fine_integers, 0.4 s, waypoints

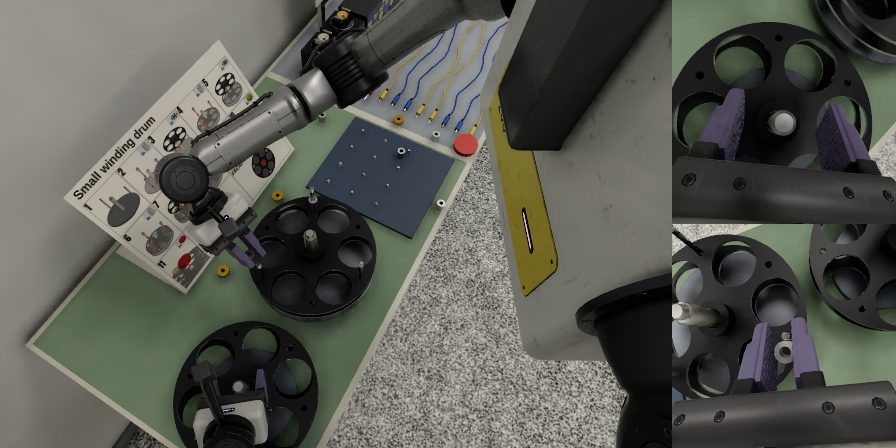R 399 -80 179, -53 41 -74, 62 79 0, 16. L 407 128 126, 12 -70 -71, -99 -17 0, 65. Base. Camera 243 225 880, 1 -46 -89, -100 -1 -1
39898,-8013,17896,-7886,-22970,-3083,1646,40693,12802,12626,19284,-16274,8004,6454,0,0,0

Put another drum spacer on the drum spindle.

38729,-7373,16426,-7895,-22962,-3082,0,40662,12798,12618,19284,-16273,8001,6454,-3,-5,-3
